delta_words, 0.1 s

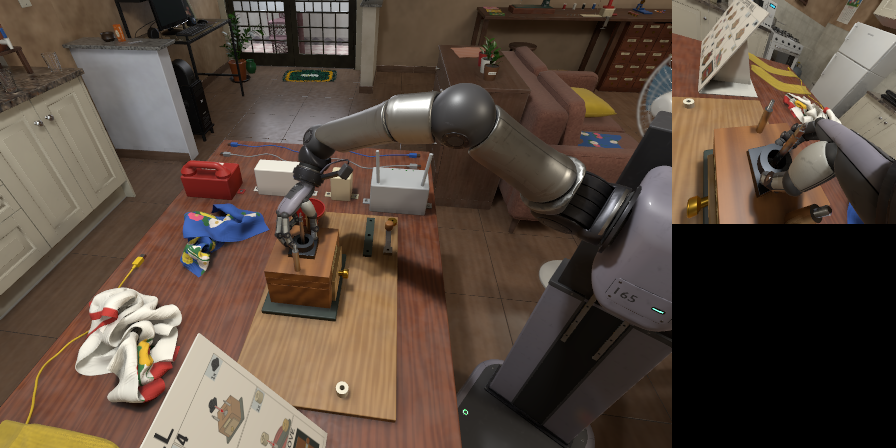R -75 492 532, 21 93 -32, -85 1 -53, 35, tips 13 14 105, 20 62 106, 5 63 105, -9 36 46. Base. Camera 1501, -1 65 76, 100 1 0

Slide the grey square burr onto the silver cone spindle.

R down 7 near 1 tipaway 0 close 15t502517497i498491498m501490497r500500500 B500500500
